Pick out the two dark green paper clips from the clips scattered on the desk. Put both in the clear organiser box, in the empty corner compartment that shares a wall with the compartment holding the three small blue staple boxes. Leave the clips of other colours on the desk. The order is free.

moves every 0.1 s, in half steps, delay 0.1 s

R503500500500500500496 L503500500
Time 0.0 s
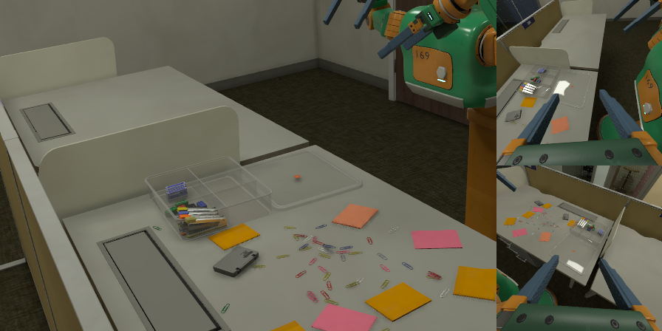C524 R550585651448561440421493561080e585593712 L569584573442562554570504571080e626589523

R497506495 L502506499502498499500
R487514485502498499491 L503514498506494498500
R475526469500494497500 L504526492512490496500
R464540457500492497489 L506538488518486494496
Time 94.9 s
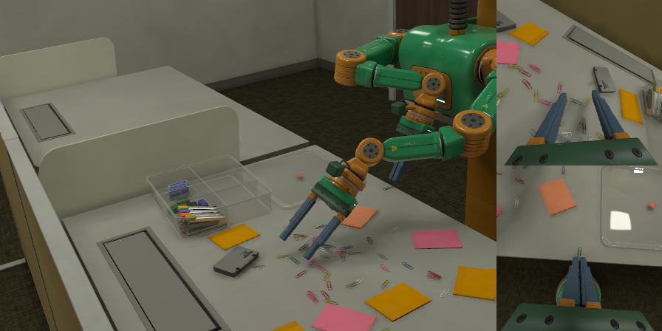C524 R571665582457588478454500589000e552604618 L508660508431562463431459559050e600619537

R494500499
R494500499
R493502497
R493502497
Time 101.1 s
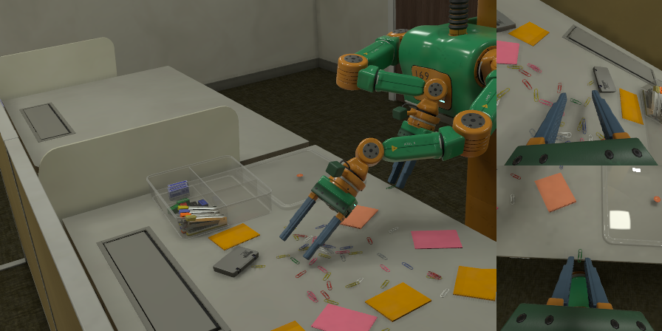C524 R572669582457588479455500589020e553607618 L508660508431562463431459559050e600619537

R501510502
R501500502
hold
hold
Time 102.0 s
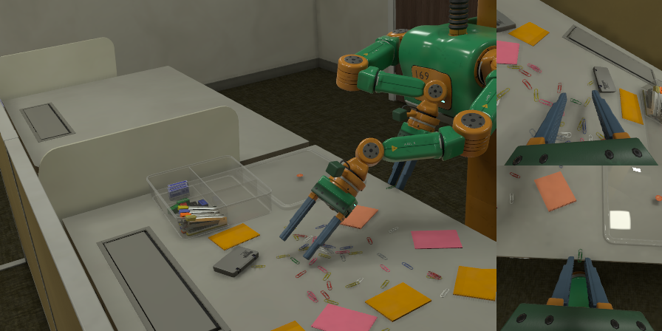C524 R572669582457588478455500589020e553607617 L508660508431562463431459559050e600620537

hold
R501500502500500500497
hold
hold
R501494502500500500504
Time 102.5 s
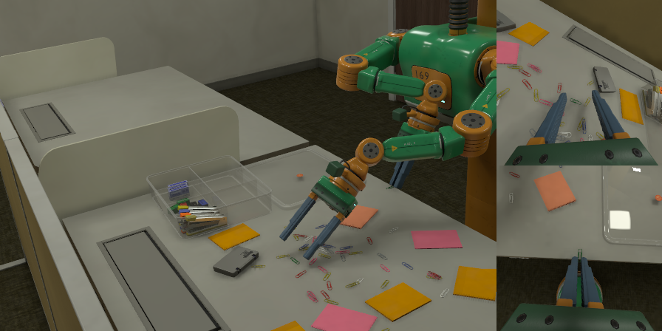C524 R572669582457588479455500589006e553607617 L508660508431562463431459559050e600619537

R501480502
R496470501
R489466495e493464505 Le497500502
R480466490e490460510
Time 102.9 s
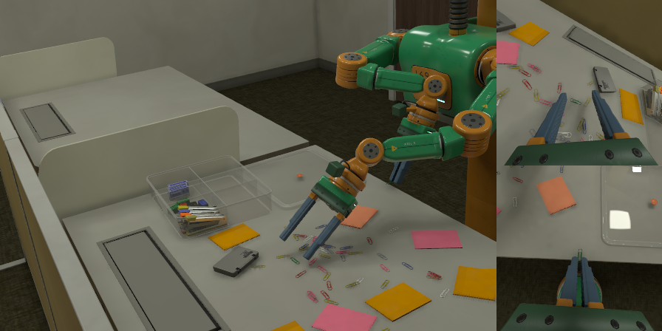C524 R571665582457588479455500589006e552602618 L508660508431562463431459559050e600619537

R470470485e487468516
R471478486e486480518
R484488494e493496507
R497496500
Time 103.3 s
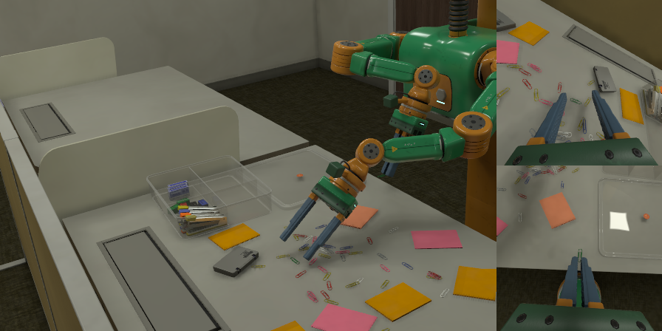C524 R565659579457588479455500590006e550598621 L508660508431562463431459559050e600620536

hold
hold
R487496506498500501500
R468490510
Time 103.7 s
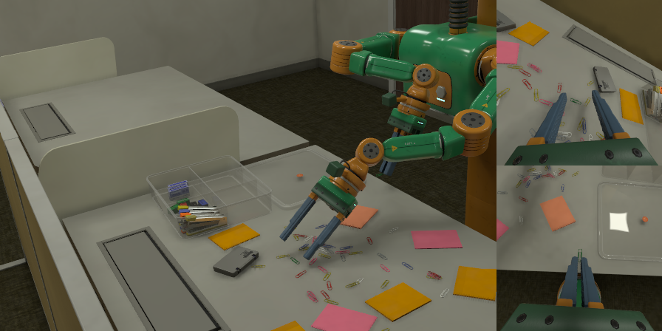C524 R565659579457588479455500589006e549597621 L508660508431562463431459559050e600619537

R447484515498502504500
R429480521497502507500
R414476524497502507500
R405474526497502507500
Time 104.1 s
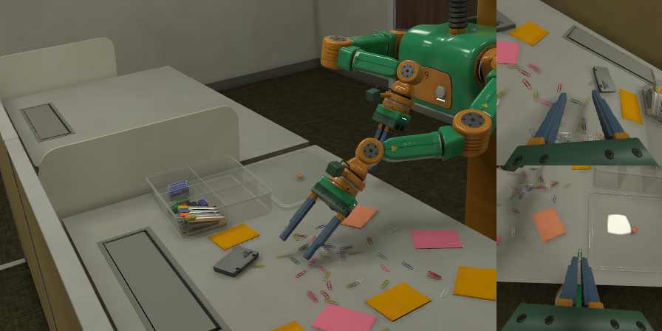C524 R551655582455586478456500590006e542595633 L508660508431562463431459559050e600619537

R403476530496504508500
R405480536496504508500
R406486540497502510500
R405490543497502510500
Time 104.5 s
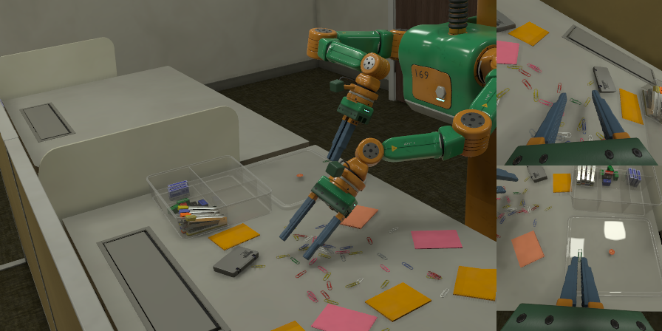C524 R530650589451584476458501591006e537594651 L507660508431562463431459559050e600619537

R405492546497504510500
R407496549497504510500e502504565
R409496548496504508500
R408494546496504508500
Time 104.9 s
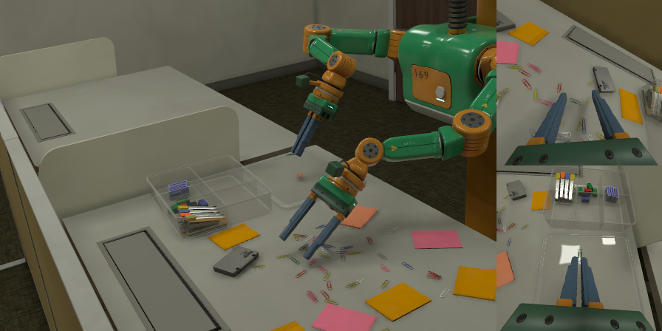C524 R512650598446581476459500591006e537594663 L507660508431562463431459559050e600619537

R406496540497502510500
R403498532497502510500
R402498521496504508500
R405498508496504508500
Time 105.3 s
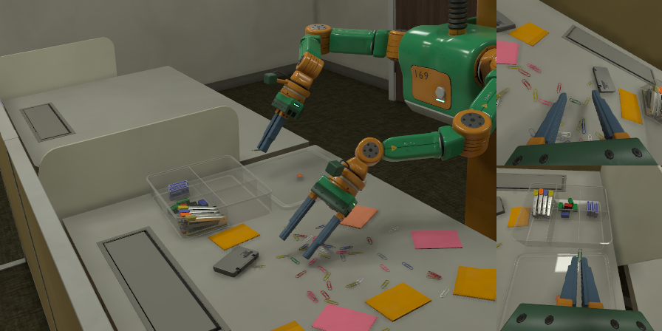C524 R491649607442577475460501592006e538597672 L507659508431562462431459559050e600620537

R419498496499502508500
R429498489497502507500
R442498485
R454498484497500507500
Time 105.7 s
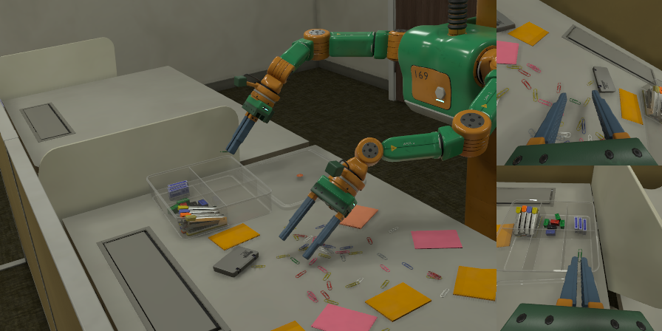C524 R470649607439575475462501593006e536600663 L507660508431562462431459559050e600620537

R465498486
R477498489
R490500493
hold
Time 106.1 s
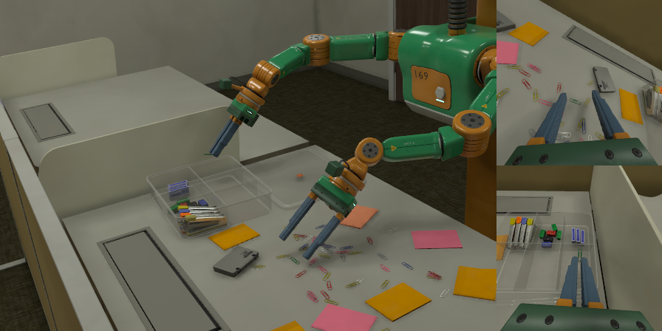C524 R463649605437573474462500593006e536601658 L507660508431562462431459559050e600620537

hold
hold
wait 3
R504498499
hold
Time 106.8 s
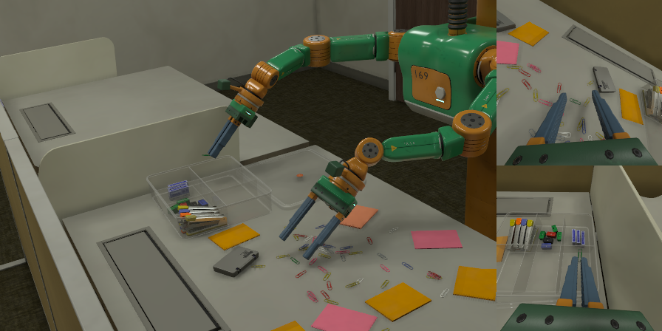C524 R462649604437573474462500593006e536601657 L507660508431562462431459559050e600620537

hold
hold
R502512499
R498526497
R495540493
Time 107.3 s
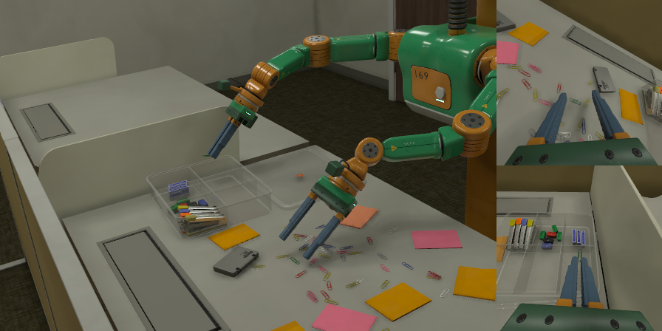C524 R462651604437573474462500593006e536602656 L507659508431562462431459559050e600620537

R494550492
R495548493
R498542497500502500500
R500532500
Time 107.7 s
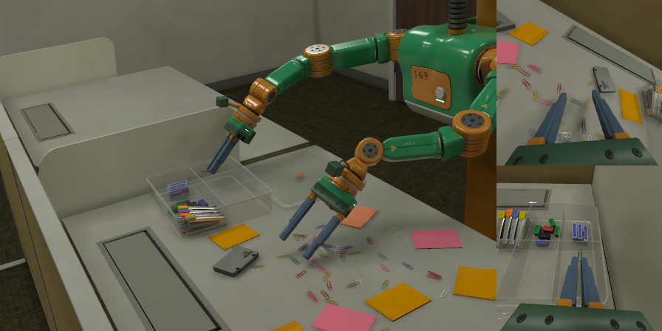C524 R460660602437573474462500592006e536607651 L507660508431562462431459559050e600620537

R501520502498500501510
R503510500
R504502502500500500500
hold
